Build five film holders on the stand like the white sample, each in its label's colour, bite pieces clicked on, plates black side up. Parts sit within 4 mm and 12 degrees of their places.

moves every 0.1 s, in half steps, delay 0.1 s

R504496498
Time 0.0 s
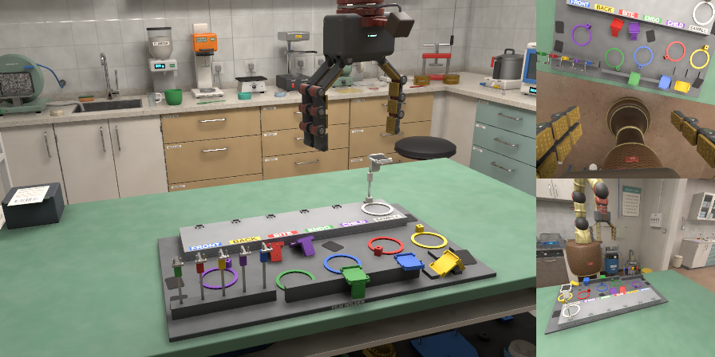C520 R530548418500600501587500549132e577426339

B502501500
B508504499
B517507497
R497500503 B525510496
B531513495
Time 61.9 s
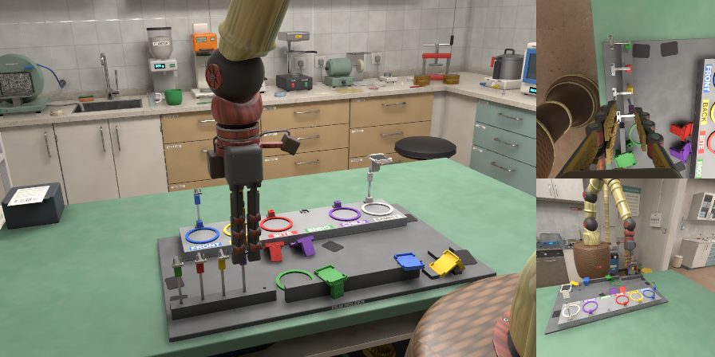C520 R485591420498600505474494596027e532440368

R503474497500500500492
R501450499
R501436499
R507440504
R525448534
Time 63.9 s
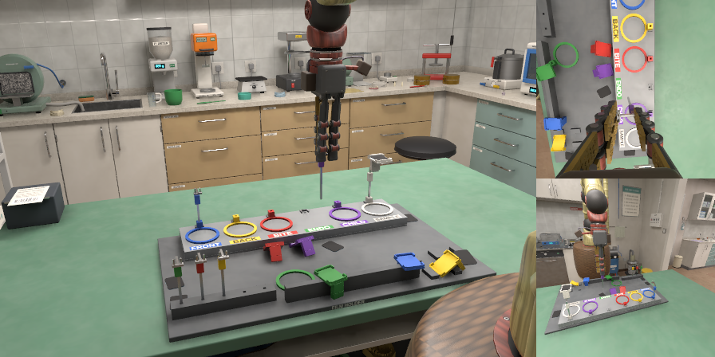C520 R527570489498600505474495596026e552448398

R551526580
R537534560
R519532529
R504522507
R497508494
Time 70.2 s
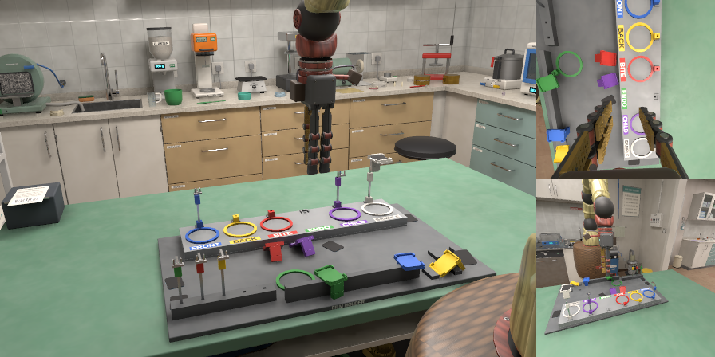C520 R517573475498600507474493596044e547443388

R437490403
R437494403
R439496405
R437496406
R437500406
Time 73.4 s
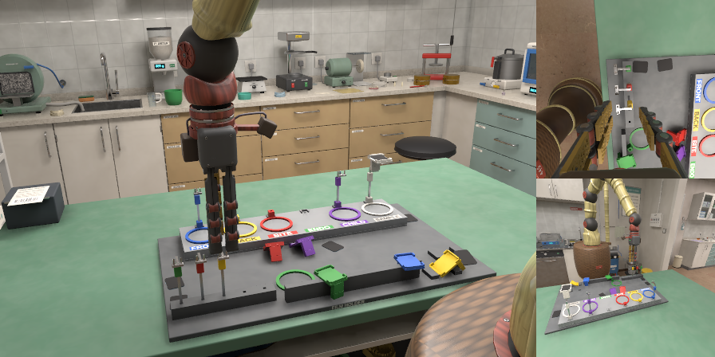C520 R476584417498600505474495596044e531438364

R501528501501500501500
R503526500
R503518500501500501478
R504508498
R504502498
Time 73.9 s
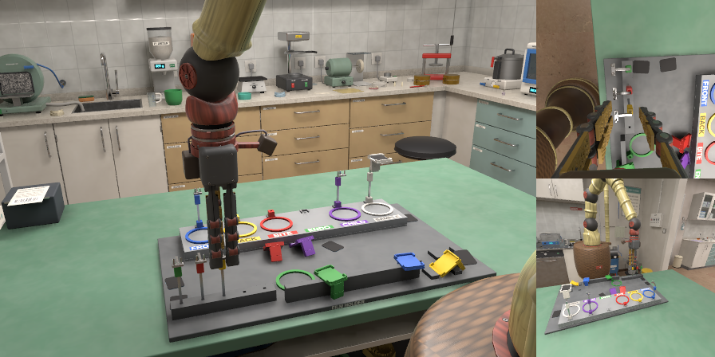C520 R476590417498600506474494596044e528441367

hold
hold
hold
hold
hold
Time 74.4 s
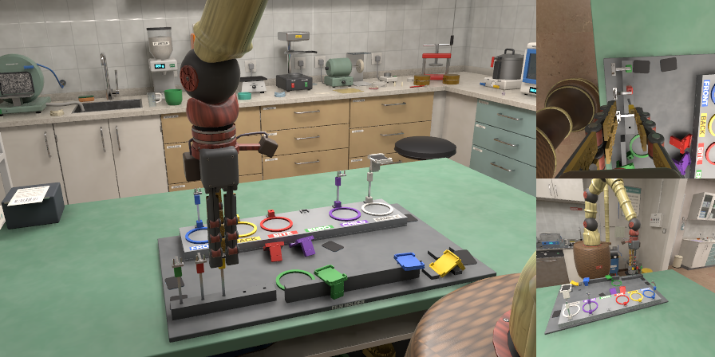C520 R476590417498600506474494596027e528441367

hold
hold
R504474498500500500492
R503452500
R501440499
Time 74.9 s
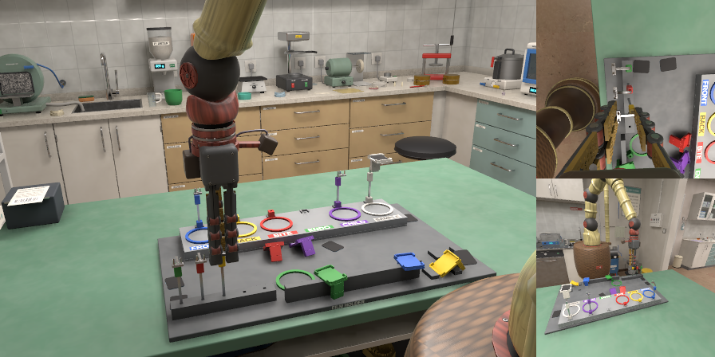C520 R476586417498600506474494596027e530439365

R503446503
R503452532
R502458571
R505468597
R504476610
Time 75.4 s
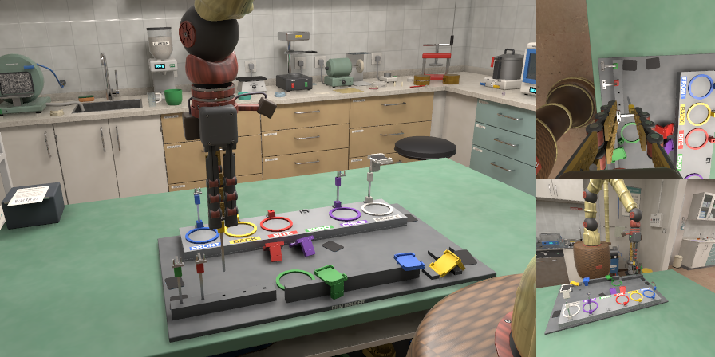C520 R476576426498600505474494596026e533437365

R505480612500500500500
R505482612
R505484612
R505488614
R505494614
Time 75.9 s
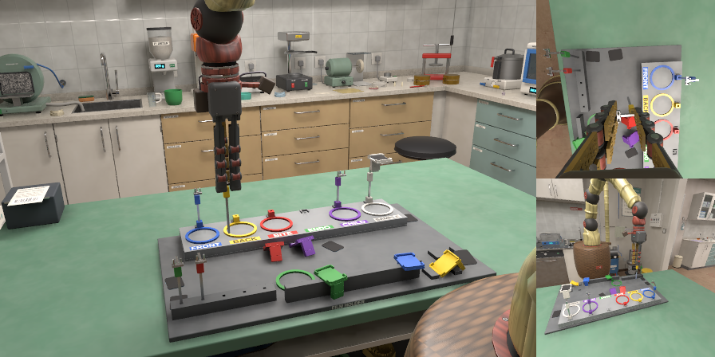C520 R477572458498600504474495596026e530445383

R505498614
R504504613
R505508609
R503518590
R504524566
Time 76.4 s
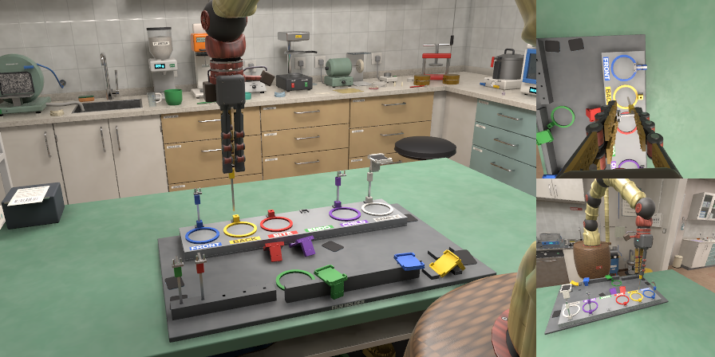C520 R477574486498600504474495596026e527459401

R503526532
R502518510
R503508497
hold
hold
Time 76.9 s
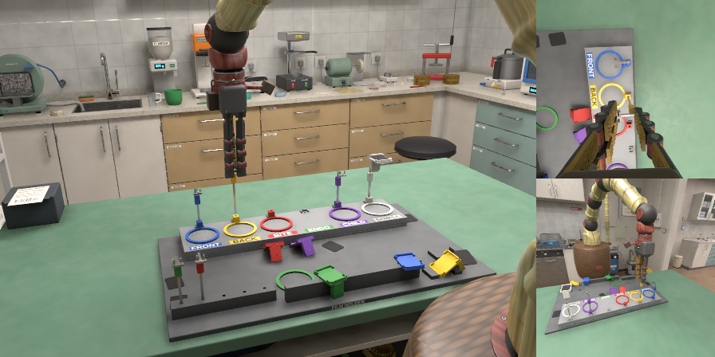C520 R477579490498600505474494596026e526463404

hold
hold
hold
hold
hold
hold
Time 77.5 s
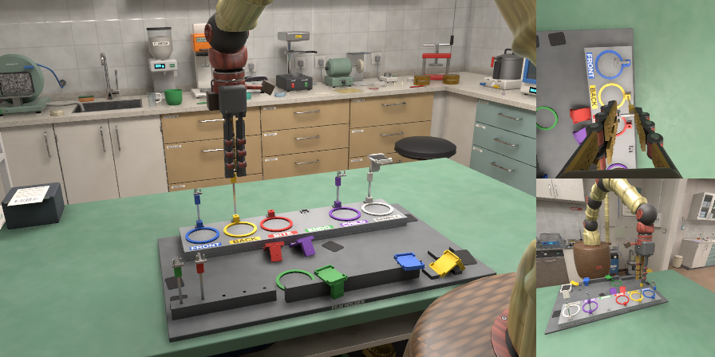C520 R477579490498600505474494596026e526463404

R504502498
R504506498501500501500
R504508498
R504504498
R506504497
R504506498
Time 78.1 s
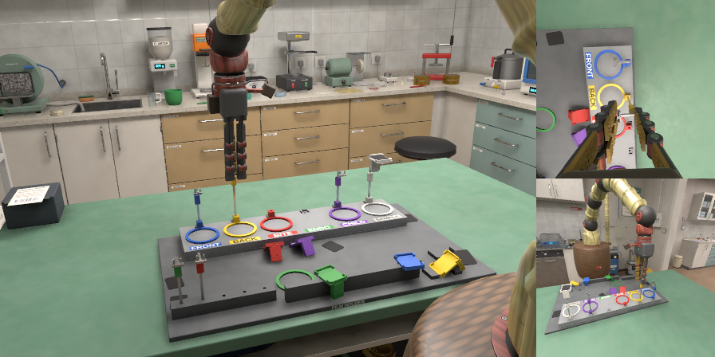C520 R477581490497600506474494596026e526464404

R503504497
hold
hold
hold
hold
R503506500
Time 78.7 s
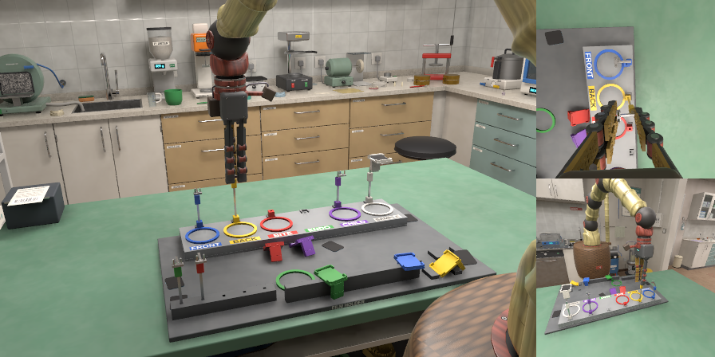C520 R477582490498600506474494596026e526464405

R503512500
R504516498
R504512498
R503516497
R503522497
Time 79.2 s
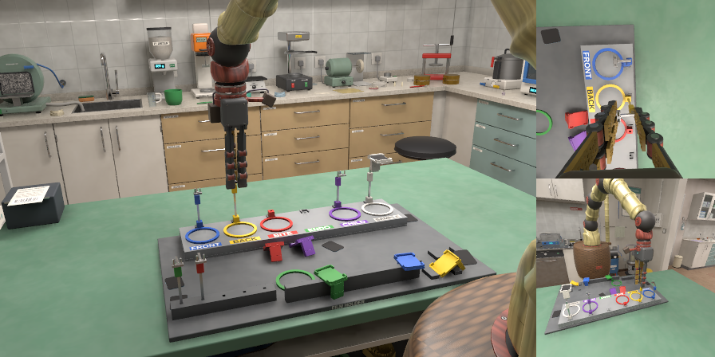C520 R477586490497600506474494596026e525466406

R503518497
R504508498
R503498500
hold
hold
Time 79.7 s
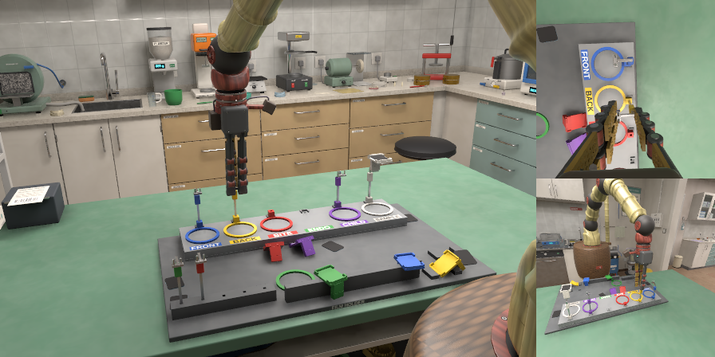C520 R477589490497600506474494596026e525467406

hold
hold
R504498498501500499510
R504498498501500499508
hold
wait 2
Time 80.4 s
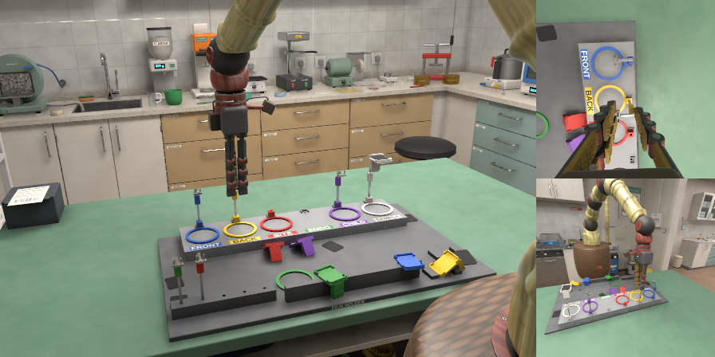C520 R477589490498600506474494596032e525468406

hold
R501486499501500501507
R501470499
R505456494499504501500
R514452485499512501500
